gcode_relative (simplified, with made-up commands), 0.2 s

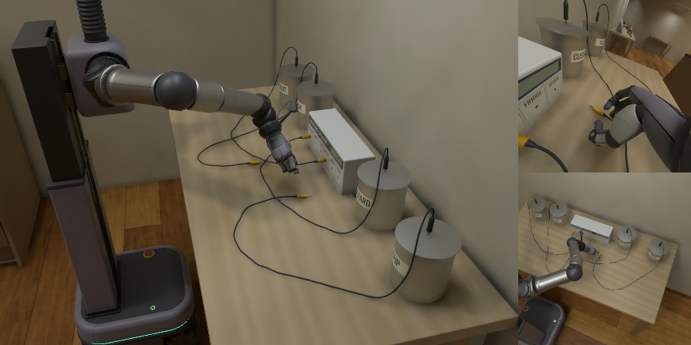R 538 -357 66, 48 -9 -87, -18 -98 0, 14, tips 14 21 91, 14 58 91, 6 37 62, -9 34 55. Base. Camera 185 -1408 795, 19 81 -56, 97 -24 -2

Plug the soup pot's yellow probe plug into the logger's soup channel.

G91 G1 X-12.7 Y-23.5 Z-15.7 A-0.1 B-0.3 C-2.1 S13.8
